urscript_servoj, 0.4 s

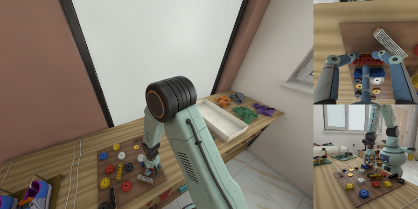R joints -10 32 132 -5 12 -43, 341 62 52, -1 0 -100, 53 85 -1, 36, tips 0 -26 146, 22 13 147, -23 13 146. Torso joints 311. Base. Camera 49 172 780, 73 -36 -58, -44 -90 0
servoj([-0.1745, 0.5586, 2.3007, -0.0907, 0.2042, -0.7546])
rq_move(190)
set_thumb([0.000, -0.026, 0.146])
set_index([0.022, 0.013, 0.147])
set_middle([-0.023, 0.013, 0.146])
set_torso([0.311])
set_base([0.000, 0.000, 0.0000])

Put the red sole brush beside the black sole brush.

servoj([-0.1744, 0.5789, 2.2978, -0.0989, 0.1859, -0.7463])
rq_move(236)
set_thumb([0.000, -0.016, 0.143])
set_index([0.009, 0.006, 0.142])
set_middle([-0.010, 0.006, 0.141])
